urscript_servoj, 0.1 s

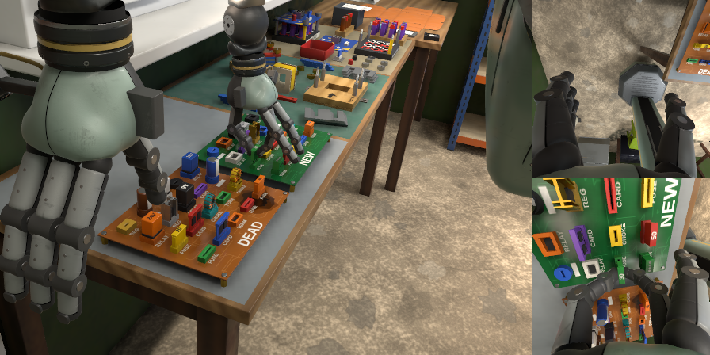R joints 102 43 -124 104 -67 10 -29, 466 -258 38, -16 1 -99, -99 4 16, 0, tips 0 -10 144, 23 80 145, 0 7 146, -23 87 141. L joints 135 55 -125 133 -76 20 -107, 399 269 216, 0 0 -100, 0 -100 0, 126, tips 0 76 145, 23 -74 147, 0 -74 147, -23 -74 147. Torso joints 659. Base. Camera 179 535 471, 27 -82 -51, -93 -36 8
servoj([1.7716, 0.7429, -2.1562, 1.8153, -1.1717, 0.1752, -0.5021]) # right
rq_move(255) # right
set_thumb([0.000, -0.010, 0.144]) # right
set_index([0.023, 0.080, 0.145]) # right
set_middle([0.000, 0.007, 0.146]) # right
set_ring([-0.023, 0.087, 0.141]) # right
servoj([2.3538, 0.9573, -2.1890, 2.3205, -1.3202, 0.3437, -1.8708]) # left
rq_move(0) # left
set_thumb([0.000, 0.076, 0.145]) # left
set_index([0.023, -0.074, 0.147]) # left
set_middle([0.000, -0.074, 0.147]) # left
set_ring([-0.023, -0.074, 0.147]) # left
set_torso([0.659])
set_base([0.000, 0.000, 0.0000])

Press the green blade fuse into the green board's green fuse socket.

servoj([1.7632, 0.7395, -2.1579, 1.8128, -1.1654, 0.1670, -0.5031]) # right
set_thumb([0.000, 0.022, 0.122]) # right
set_middle([0.000, -0.037, 0.108]) # right
set_ring([-0.023, 0.089, 0.140]) # right
